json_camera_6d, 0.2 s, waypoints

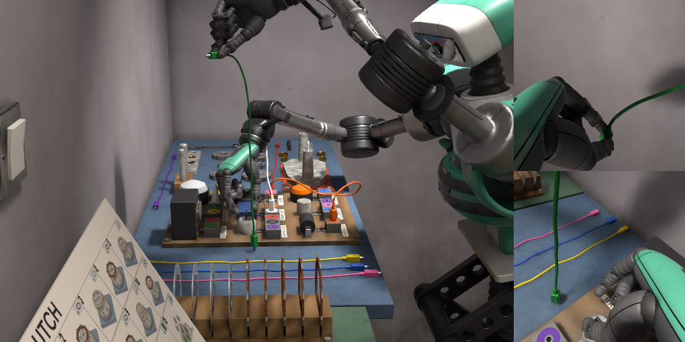R -26 76 1544, 20 98 -4, -86 16 -48, 16, tips 15 25 124, 15 69 125, 6 44 75, -10 40 66, -22 39 60. L -68 -215 1338, -58 77 -27, 64 22 -74, 1, tips 15 -35 124, 16 -58 126, 6 -45 65, -10 -42 58, -22 -41 53. Base. Camera 591, -2 -96 -29
{"right": {"position": [-0.026, 0.076, 1.544], "rotation": [0.459, -0.134, -0.878, -0.865, 0.159, -0.477], "gripper": 0.016, "thumb": [0.015, 0.025, 0.124], "index": [0.015, 0.069, 0.125], "middle": [0.006, 0.044, 0.075], "ring": [-0.010, 0.040, 0.066], "little": [-0.022, 0.039, 0.060]}, "left": {"position": [-0.068, -0.215, 1.338], "rotation": [0.509, 0.601, 0.616, 0.638, 0.217, -0.739], "gripper": 0.001, "thumb": [0.015, -0.035, 0.124], "index": [0.016, -0.058, 0.126], "middle": [0.006, -0.045, 0.065], "ring": [-0.010, -0.042, 0.058], "little": [-0.022, -0.041, 0.053]}, "base": [0.000, 0.000, 0.000]}

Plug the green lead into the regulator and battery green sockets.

{"right": {"position": [-0.026, 0.078, 1.544], "rotation": [0.452, -0.133, -0.882, -0.869, 0.157, -0.469], "gripper": 0.016, "thumb": [0.015, 0.025, 0.124], "index": [0.015, 0.068, 0.125], "middle": [0.006, 0.044, 0.074], "ring": [-0.010, 0.040, 0.066], "little": [-0.021, 0.039, 0.060]}, "left": {"position": [-0.063, -0.216, 1.337], "rotation": [0.511, 0.600, 0.616, 0.638, 0.215, -0.739], "gripper": 0.000, "thumb": [0.016, -0.042, 0.122], "index": [0.017, -0.051, 0.124], "middle": [0.006, -0.044, 0.065], "ring": [-0.011, -0.042, 0.058], "little": [-0.021, -0.041, 0.052]}, "base": [0.000, 0.000, 0.000]}
